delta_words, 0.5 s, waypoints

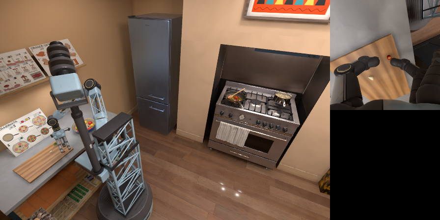R -979 1211 1144, 10 99 -13, 60 -16 -79, 26, tips 0 -26 158, 30 124 157, 0 24 160, -30 125 157. Base. Camera 1288, 0 57 82, 100 0 0

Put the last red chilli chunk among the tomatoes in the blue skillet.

R left 9 down 6 near 43 ccw 5t500500500i500500500m500500500r500501500
